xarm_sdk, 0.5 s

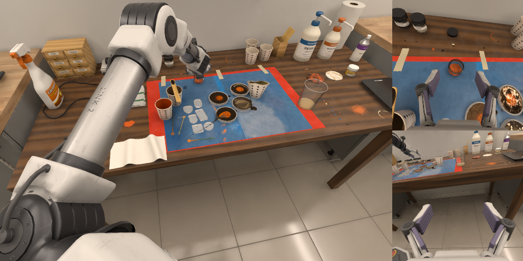R 597 -343 826, 65 73 -21, 73 -68 -12, 96. L 794 485 864, 65 42 -64, 63 -77 14, 71. Camera 121 43 1387, 54 36 -76, 56 -83 0
right.set_servo_cartesian([597.3, -342.5, 826.3, -151.4, -76.1, 19.2])
right.set_gripper_position(850)
left.set_servo_cartesian([794.3, 485.1, 863.8, 168.0, -49.3, 48.3])
left.set_gripper_position(633)

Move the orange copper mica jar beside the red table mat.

right.set_servo_cartesian([597.6, -342.3, 826.2, -151.6, -76.1, 19.4])
left.set_servo_cartesian([802.0, 496.7, 837.1, 180.7, -53.0, 29.4])
